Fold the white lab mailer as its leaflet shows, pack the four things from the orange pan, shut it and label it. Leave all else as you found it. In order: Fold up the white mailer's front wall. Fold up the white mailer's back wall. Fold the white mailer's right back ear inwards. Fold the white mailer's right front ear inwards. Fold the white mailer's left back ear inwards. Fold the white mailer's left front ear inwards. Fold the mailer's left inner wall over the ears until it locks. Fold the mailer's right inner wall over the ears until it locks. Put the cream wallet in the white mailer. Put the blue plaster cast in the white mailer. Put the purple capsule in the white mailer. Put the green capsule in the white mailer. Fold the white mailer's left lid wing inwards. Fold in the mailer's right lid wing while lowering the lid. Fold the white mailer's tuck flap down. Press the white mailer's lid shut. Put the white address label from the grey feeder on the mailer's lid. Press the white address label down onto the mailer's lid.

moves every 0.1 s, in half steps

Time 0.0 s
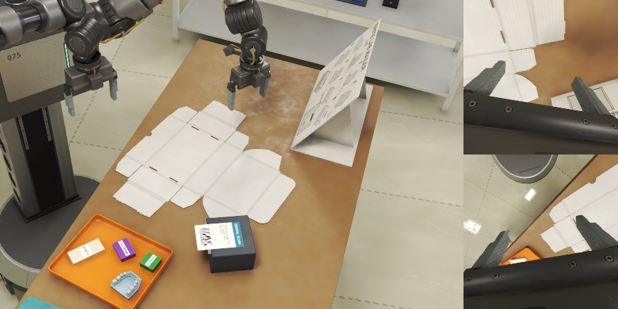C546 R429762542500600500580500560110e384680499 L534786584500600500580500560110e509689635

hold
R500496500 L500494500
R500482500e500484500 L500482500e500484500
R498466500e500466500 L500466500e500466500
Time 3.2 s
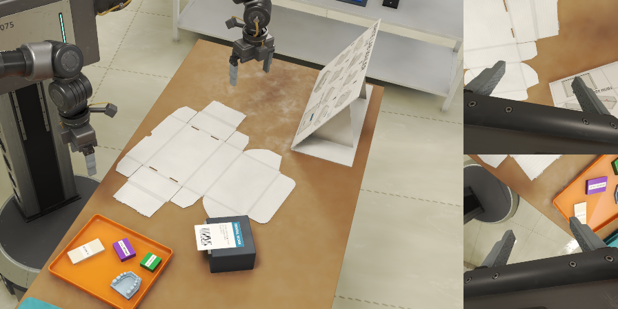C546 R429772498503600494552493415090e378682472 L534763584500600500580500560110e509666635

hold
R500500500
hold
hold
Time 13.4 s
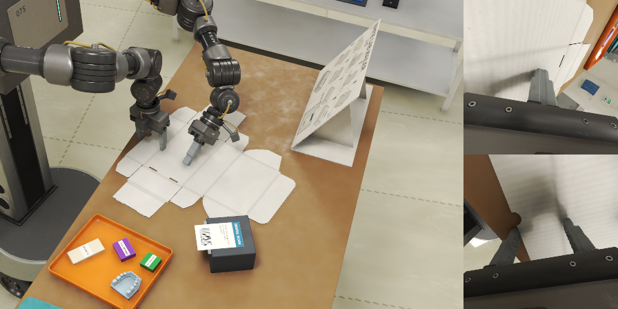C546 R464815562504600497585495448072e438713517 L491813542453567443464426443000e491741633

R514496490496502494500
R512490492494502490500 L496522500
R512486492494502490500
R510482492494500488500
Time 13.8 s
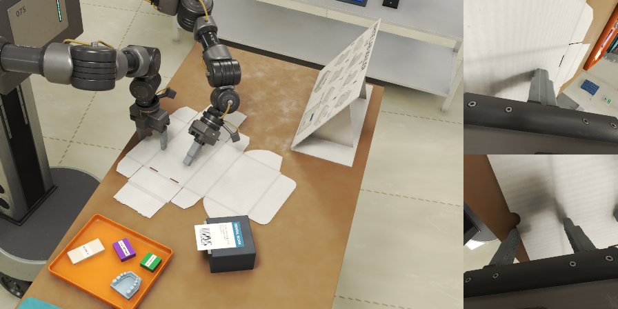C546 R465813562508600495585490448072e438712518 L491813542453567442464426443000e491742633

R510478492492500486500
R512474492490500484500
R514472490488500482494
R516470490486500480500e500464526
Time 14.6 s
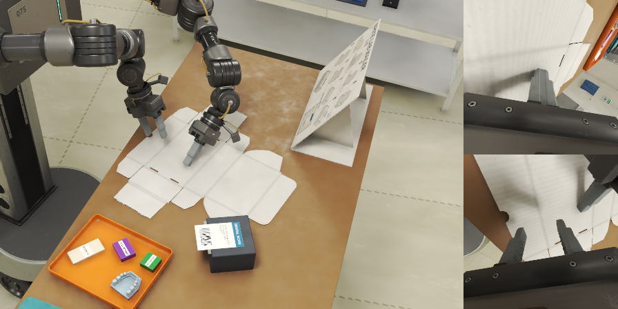C546 R468803559533592479578461451044e438701527 L491813541453567442464426443000e491741633

R534486476496500494492
R540494472
R542498472
R540506474
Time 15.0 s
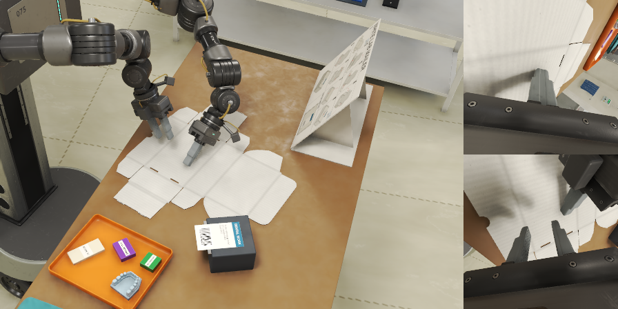C546 R476801555536591478577458452036e438700524 L491813541453567442464426443000e491741633

R538514476
R534522478
R528524480
R518518488e502520492
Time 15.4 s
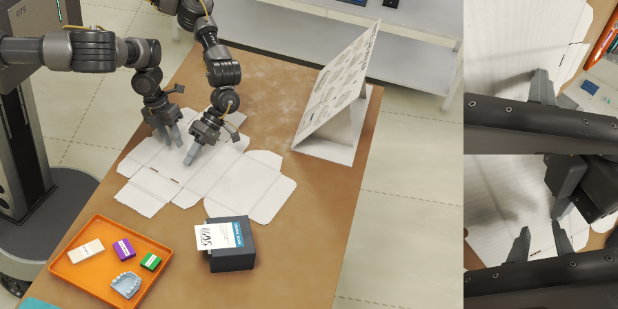C546 R482804551536591478577458452036e438704522 L491813541453567442464426443000e491741633

R504506498e500512492 L496514506504500500510
R486486510502500504500e498492496 L508482524504500500509
R468474520506500508500e496478498 L524444548504502502515
R458478528510500514500 L539410566498502504500
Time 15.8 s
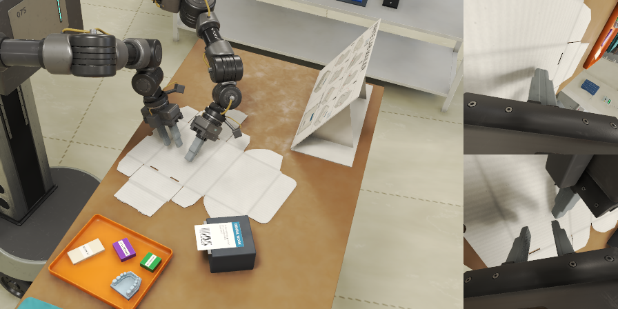C546 R480802552533592480578461451036e438703521 L493809545453568443464427442000e493738637

R450494532512500520500 L541406574494504508524
R452510530514500524500 L541424584486506516500
R458522526514500522490 L543442592476510524512
R476532516510500516500 L547458602470514532500
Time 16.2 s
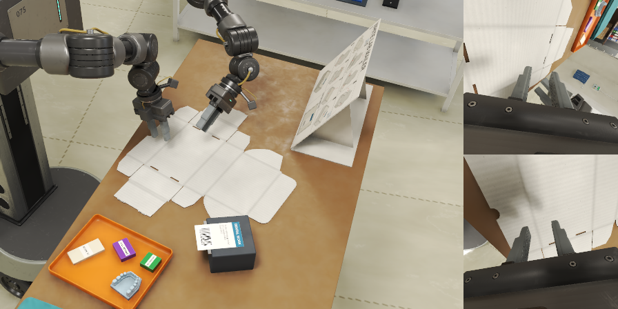C546 R471803558520597488583477449036e437704518 L501793562445557439470418451032e496731651

R492536506 L549462606466516534508
R500524500 L547464606466516536500
R500510498500500500474 L543466600468514532500
L525478564478510520500
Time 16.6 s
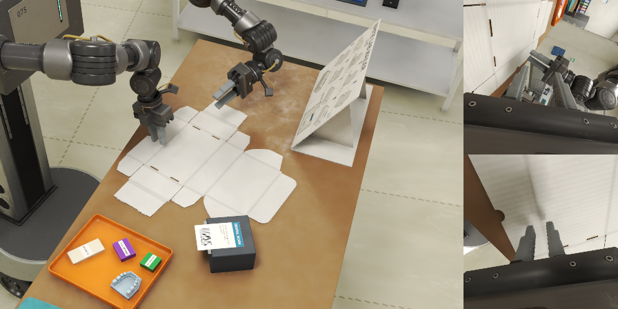C546 R470808558516598490583481448012e438708518 L511785583429528436486404474040e496732652

L508492528
hold
hold
hold
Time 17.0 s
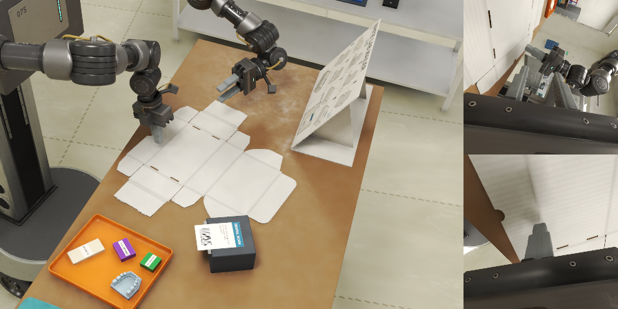C546 R470808558516598490583481448000e438708518 L512784587426522436489403478040e496734652

L500502498
hold
hold
hold
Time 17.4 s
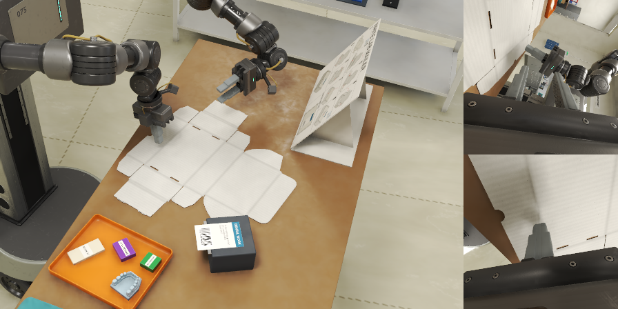C546 R470808558516598490583481448000e438708518 L512784587426522436489403478040e496734651

R496496504502500502520 L480514462510496492491
R490490508504500504540 L463528424518492482482
R488488510504500506540 L453532402524490476500
R486488508504500506540 L455534402524490476480
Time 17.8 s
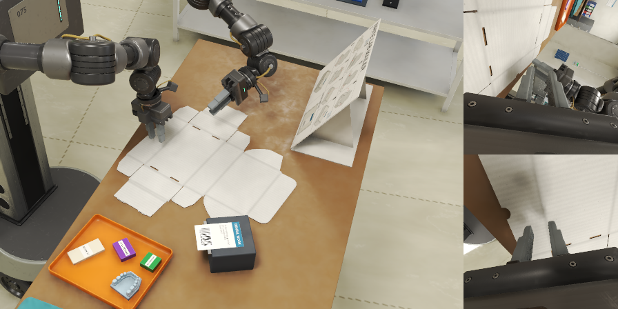C546 R468806560513599492584485448033e438707518 L505790572433539436480408466016e496733651

R488488510504500508535 L455534404524490476500
R490488510504500508540 L455534406524490476495
R490488510504500506527 L457532404524490474500
R488494508504502506521 L457536406524490476495
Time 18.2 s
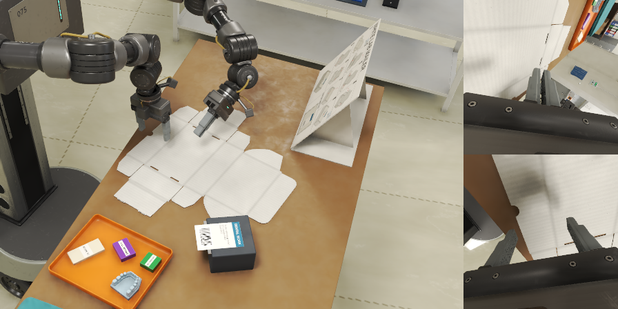C546 R466804562508599495585490448088e437706517 L496797552445559441468420450000e495734645

R490520506504502506500 L465554426518492480500
R494546504 L476570450512494486500
R498540504 L492554478506496494500
R500518504
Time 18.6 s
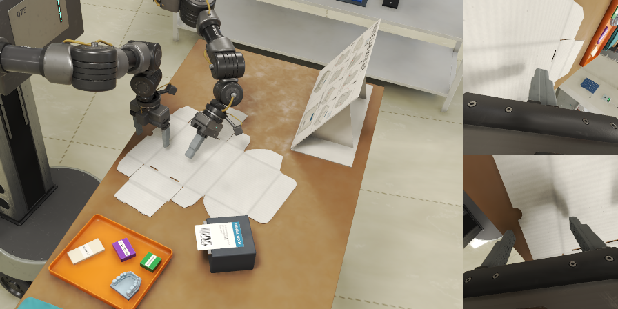C546 R465810563506600496584493447090e438711518 L492807543452568444464427442000e493738635

hold
hold
L498500498
R500500498
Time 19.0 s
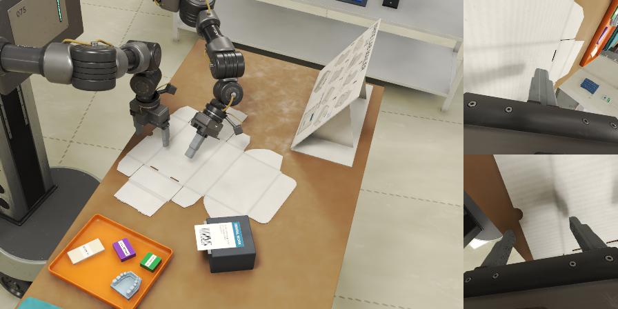C546 R465810563506600496584493447090e438711518 L492807543452568444464427442000e493738635

hold
R500500498
hold
hold
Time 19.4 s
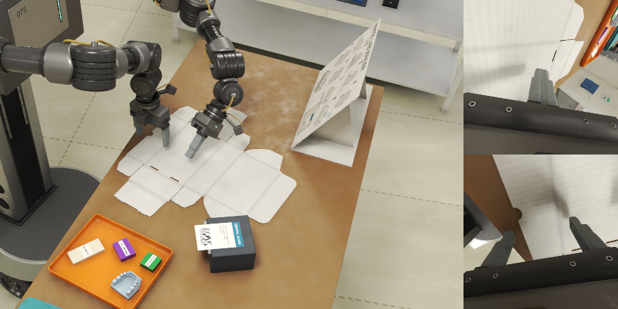C546 R465810563506600496584493447090e438711518 L492807543452568444464427442000e493738635

hold
R500506500500500500493 L498510500
R498512502500500500487 L496522498
R496516502 L494530496
R496518502500500500481 L496528494
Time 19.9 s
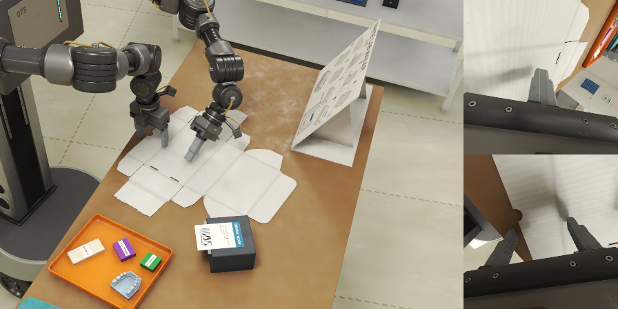C546 R464812563506600496584493447077e438712518 L492811543452568444464427442000e492740633

R496518502 L496528494
R498516502 L496526496
R504508498 L496524498
R512508492
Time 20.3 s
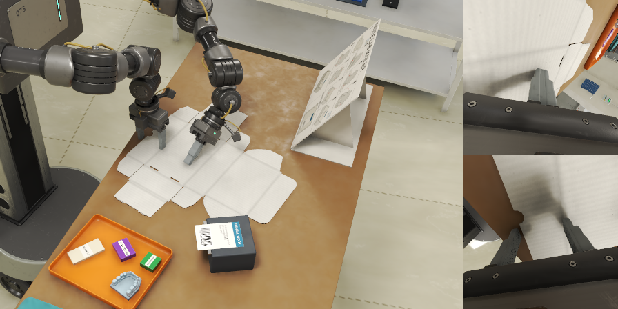C546 R464814563506600496584493447070e439714518 L492813542452567443464426443000e491742632

R518508488
R522506486
R520506486
hold
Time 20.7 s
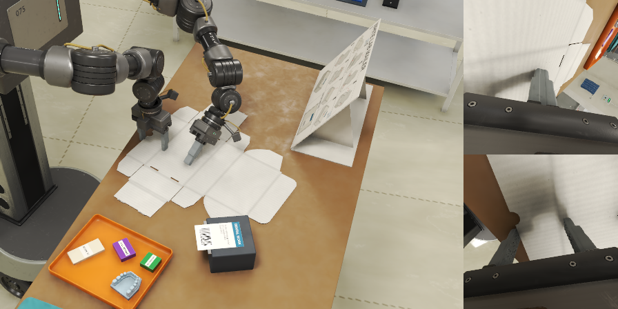C546 R465815562504600497585495447073e438715518 L492813542453567443464426444000e491742632

hold
R514502490
R514498490
R514496490496502492500
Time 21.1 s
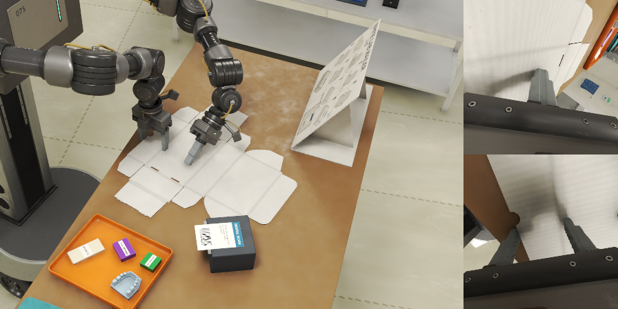C546 R466814562505600497585494447073e438714517 L492813542453567442464426444000e491742632

R512492490
R512490492496500492500
R512488492494500490500
R512486490492500488500
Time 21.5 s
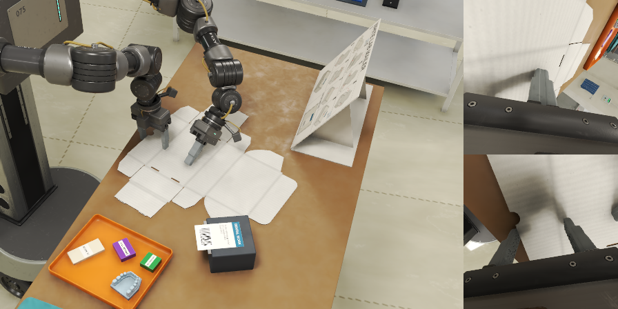C546 R466813562509599494584489447073e438713518 L492813542453567442464426444000e491742632

R512484490492500488500
R514482490492500488500
R512484492492502488500
R512488492
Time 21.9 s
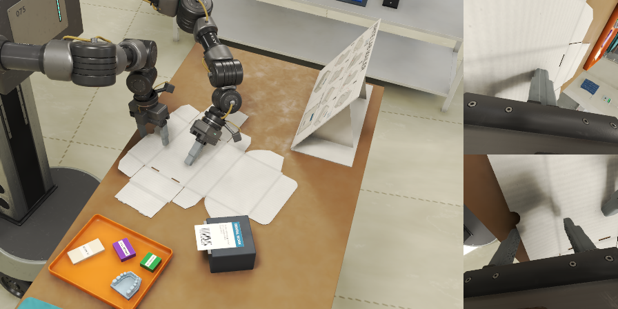C546 R466810562516598490583482448073e438710519 L492813542453567442464426444000e491742632

R512494492
R512498492498500496500
hold
hold
R514490490496500492500
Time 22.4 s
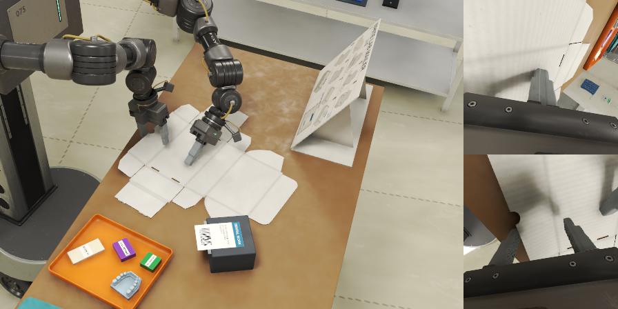C546 R466809562516598490583481448073e438709520 L492813542453567442464426444000e491742632

R516482490492500486492
R516476490488502480500
R516474490486502478479
R520474486484500476500
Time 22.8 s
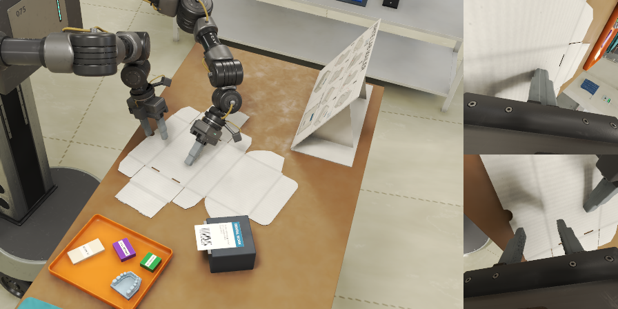C546 R469804560528594482580467450052e438705523 L492813542453567442464426444000e491742632

R516480490486500478487
R524482484
R532486478496500494497
R540492470
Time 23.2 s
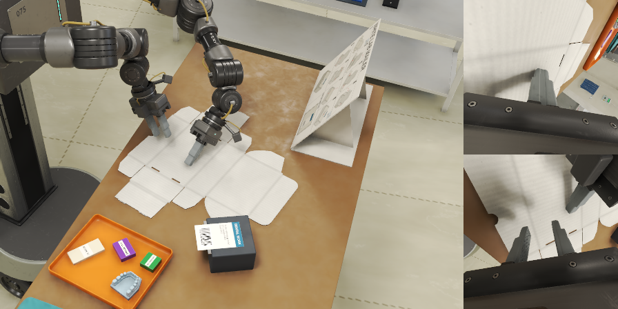C546 R474801557536590477577457452036e438703525 L492813542453567442464426444000e491742632

R540498472e496492486
R540506474
R538514476
R534522478
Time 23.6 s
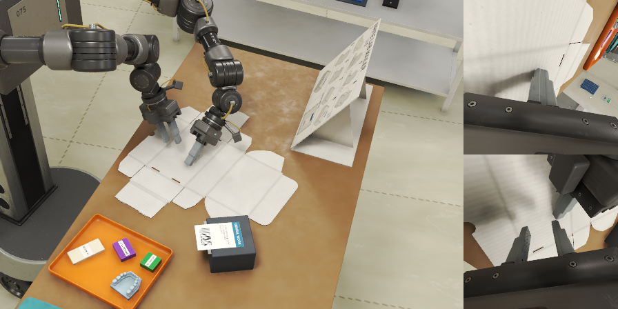C546 R481802552536591477577457452036e438703523 L492813542453567442464426444000e491742632

R526524482
R516518488
R504506496 L494514506504502500510
R486488510504500504500 L506482524504502500509
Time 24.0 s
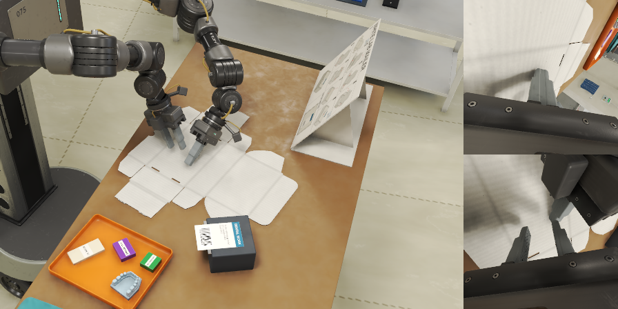C546 R484805550536591477577458452036e438706522 L492813542453567442464426444000e491742632

R468474522506500510500 L522444548504500500515
R458478528510500516500 L537416566502500502500
R452494534512500520497 L541406572494504506516
R452510530514500522500 L541424582486508516500
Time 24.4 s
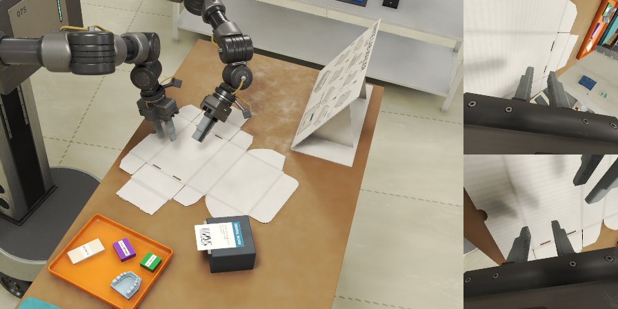C546 R475802556525596484581470449033e437703520 L499797555450564442465424446024e495733644

R458522526514500522490 L543442592478510526508
R476530516510500516500 L543458598470514532500
R492536506 L545464604466514534508
R500526500 L545464606464514536500
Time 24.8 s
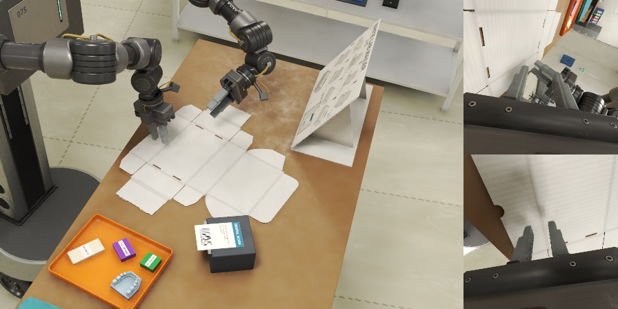C546 R471808559516598489583481448026e438707519 L508788576434539436479408465040e496731652

R500510498500500500474 L541466600468514534500
L525476566478510522500
hold
L498500502
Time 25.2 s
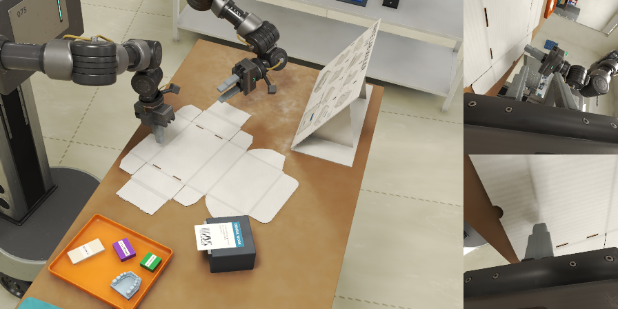C546 R471808559516598489583481448000e438708519 L512784587427522436490403479040e496734651

L498502500
hold
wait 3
R498500502
hold
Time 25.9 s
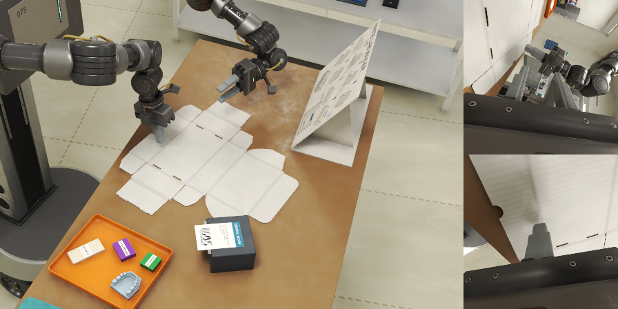C546 R471808559516598489583481448000e438708519 L512784587426522436490403478040e496734650

hold
hold
R496496506502500502522 L482514458510496490490
R492490510504500506540 L465530418520494480480
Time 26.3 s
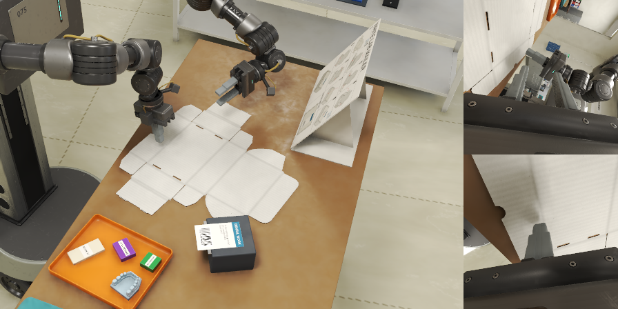C546 R470808560515598490583482448000e438708519 L510786582428527436487404474037e496734650

R490486512506500508540 L451536396526492474500
R490486510506502508540 L453536398526490472481
R490488512504502506540 L455536400526490472500
R490488516504502506540 L457536400526490472490
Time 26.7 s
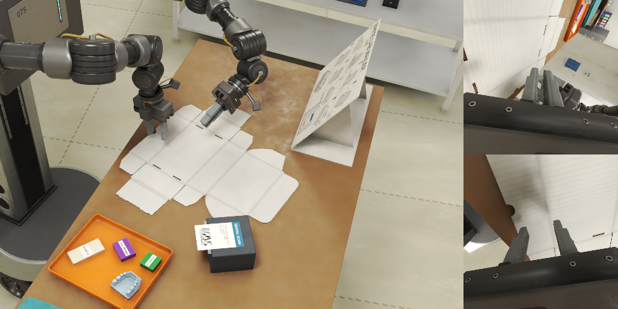C546 R468805562510599493584488446049e438707519 L501794561439551439472415456004e495734647

R490488514504500508540 L459536400526490474500
R490494510504500506534 L461540406524490476500
R492522508504500504500 L471554434516494482500
R496548506 L486564470508496490500
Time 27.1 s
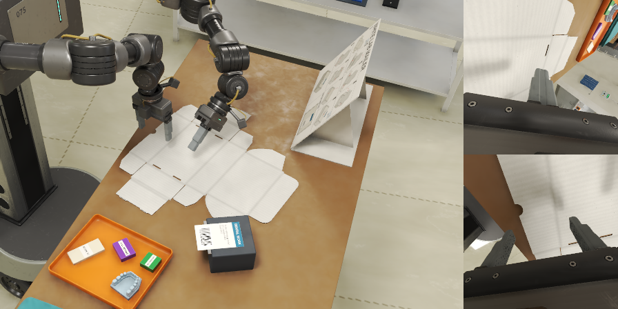C546 R466807564506600496584493446090e438708519 L494803545451567445463427443000e493735635

R500548504500500502493 L498558492
R500530504500500500487 L500540496
R496516502500500500500 L494530496
R494514500500500500491 L494528496
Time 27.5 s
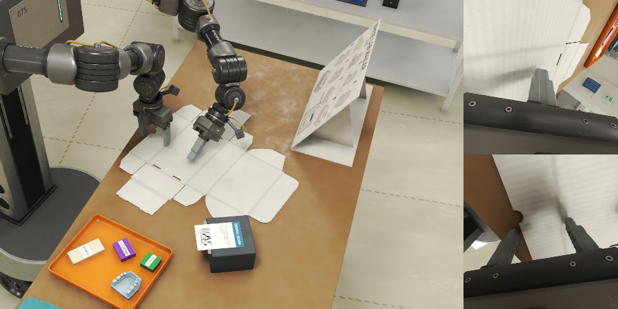C546 R466813565506600496584493446071e439713520 L493812544452568445463427443000e491741632

R494514500 L494530494
R498514502 L496528496
R504510498 L496526498
R510506492 L496526498
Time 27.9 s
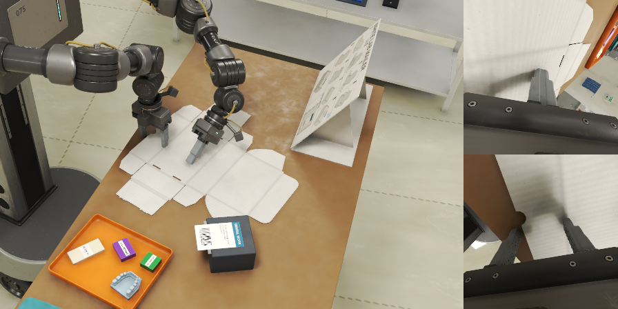C546 R465814565505600496584493446071e439715520 L493813543452567444463426444000e491742631

R516504490
R518504486
R518504486
R518502486
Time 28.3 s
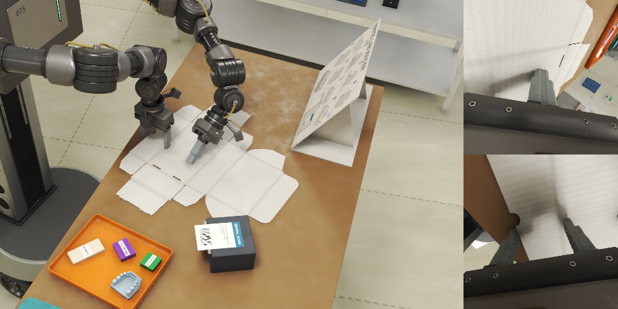C546 R467815564505600497584494446072e439715520 L493813543452567443463426444000e491743631

R514498488498502496500
R514494490496502492500
R514488490494500490500
R514486490492500488500
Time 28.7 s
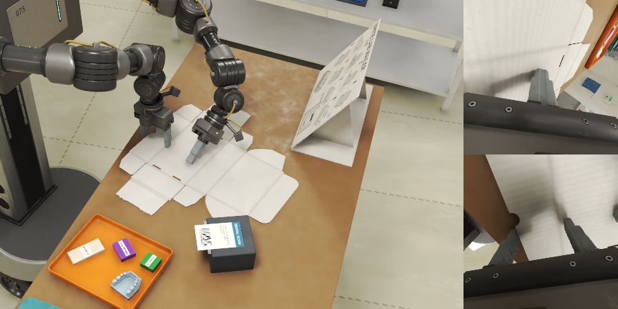C546 R468813564508600495584490446073e439714520 L493813543452567443463426444000e491743631

R514482490490502484500
R514480490490502482500
R514478490488500482500
R516478488488500482500
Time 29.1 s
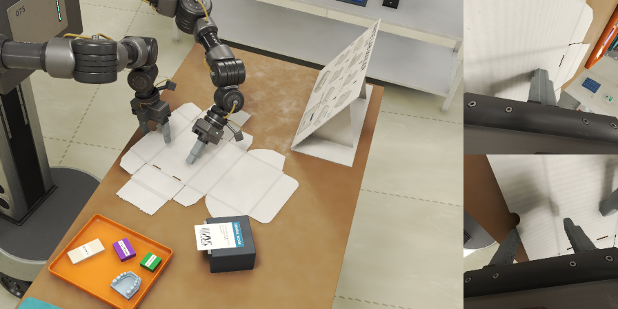C546 R468809564518598488582478447073e439710522 L493813543452567443463426444000e491743631

R516478488486500480500
R518476486486502478500
R520478486486500478500
R522478484486500478500
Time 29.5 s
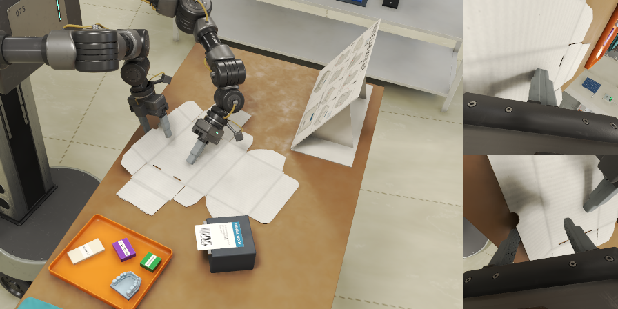C546 R469804563531593481579464450073e439706527 L493813543452567443463426444000e491743631

R520486484490500484500
R518496486
hold
hold
hold
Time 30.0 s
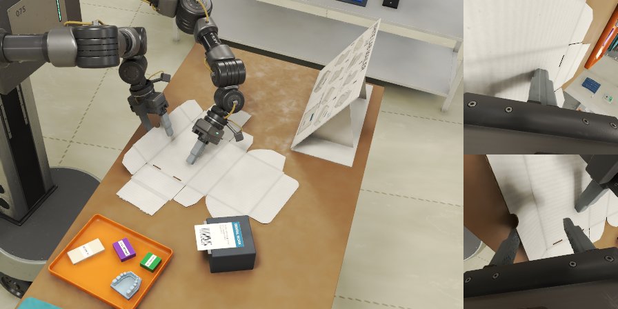C546 R471803562535591478577459451072e439705529 L493813543452567443463426444000e491743631

R518500486
R530496478498502498481e498490496
R534496474
R534494476498500498467
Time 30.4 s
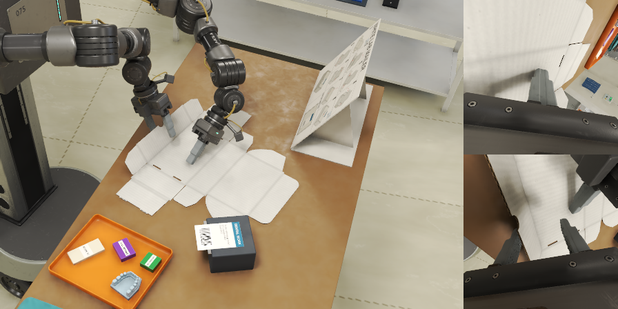C546 R474802560535591477576458450055e439704528 L493813543452567443463426444000e491742631

R532494476
R538492474500500498495
R540500472
R542508470
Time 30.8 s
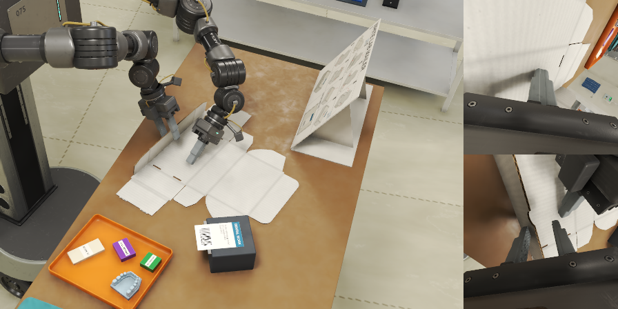C546 R480801556535591477576458451037e439704525 L493813543452567443463426444000e491742631

R538518472
R532524476498500500500
R522518484
R510506492 L496518502504500500510
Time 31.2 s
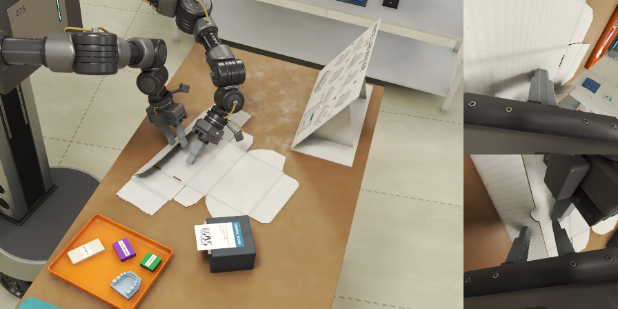C546 R485805553535591477576458451037e439707524 L493813543452567443463426444000e491742631

R494490502502500502500 L510486520504500500509
R476478514504500506500 L526448542504500502515
R462482524508500514500 L541422566502500504500
R454494534512500520500 L539408570496504506515
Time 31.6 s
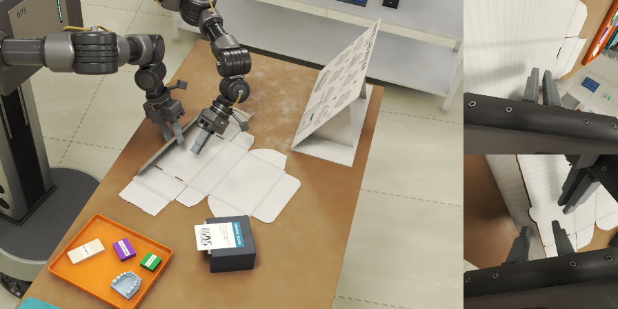C546 R481802555530593480578464449036e438704523 L498805550451567444464426443014e494737639

R450508532516500522497 L537420580486506514500
R456518526514500522490 L537440586478510524509
R474530516510500516500 L541454598472512532500
R494536508 L541460604466512536508
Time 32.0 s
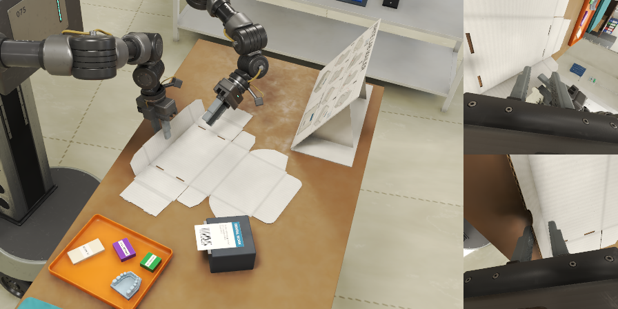C546 R473805560517598489582480447026e438706521 L505791567440551439472415456032e496731649

R500528500502500502500 L541464606464512536500
R500510498500500500474 L537466598466512534500
L521476564478510522500
L506490526
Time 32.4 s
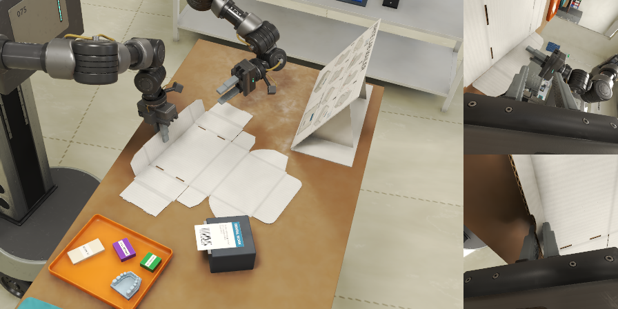C546 R473808560517598489582480447003e439709521 L513784587427523435489403477040e496734650

hold
hold
hold
hold
